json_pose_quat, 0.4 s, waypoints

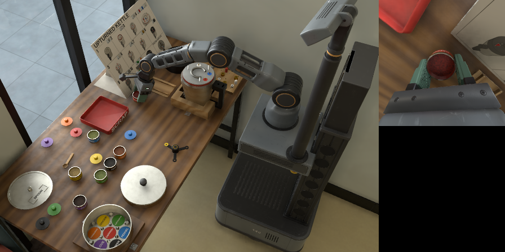R 692 133 31, 23 24 -94, 72 -69 0, 49. Base. Camera -59 1211 1420, 26 -57 -78, -91 -42 0
{"arm": {"position": [0.692, 0.133, 0.031], "rotation": [0.067, -0.906, -0.388, -0.157], "gripper": 0.049}, "base": [0.000, 0.000, 0.000]}

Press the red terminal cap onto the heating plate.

{"arm": {"position": [0.692, 0.130, 0.030], "rotation": [0.089, -0.840, -0.514, -0.146], "gripper": 0.043}}
